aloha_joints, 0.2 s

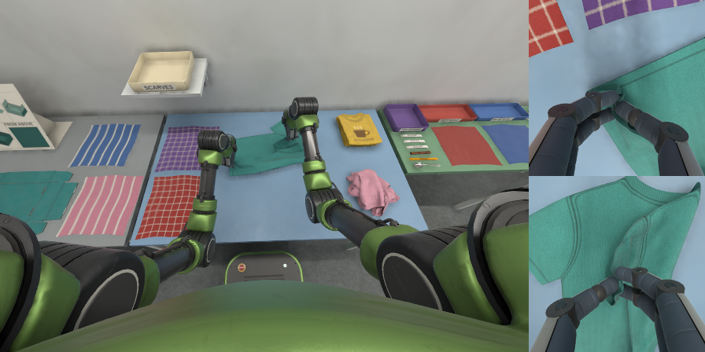R joints -6 27 86 8 -75 167, 679 -147 847, -1 -1 -100, -95 -32 2, 0, tips 0 -6 143, 12 7 145, -12 6 145. L joints -9 10 106 9 -78 168, 565 127 818, -2 0 -100, 92 -38 -2, 0, tips 0 6 143, 12 -7 145, -12 -8 145. Torso joints 547. Base. Camera 99 -3 1534, 47 -2 -88, -4 -100 0
[-0.160, 0.177, 1.852, 0.149, -1.365, 2.933, 0.00, 0.000, 0.006, 0.143, 0.012, -0.007, 0.145, -0.012, -0.008, 0.145, -0.100, 0.476, 1.499, 0.146, -1.305, 2.919, 0.00, 0.000, -0.006, 0.143, 0.012, 0.007, 0.145, -0.012, 0.006, 0.145, 0.547, 0.000, 0.000, 0.000]

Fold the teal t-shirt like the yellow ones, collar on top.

[-0.162, 0.162, 1.908, 0.157, -1.407, 2.926, 0.00, 0.000, -0.003, 0.139, 0.012, 0.000, 0.142, -0.012, 0.001, 0.142, -0.097, 0.443, 1.647, 0.161, -1.432, 2.914, 0.00, 0.000, 0.003, 0.139, 0.012, -0.001, 0.142, -0.012, -0.001, 0.142, 0.547, 0.000, 0.000, 0.000]
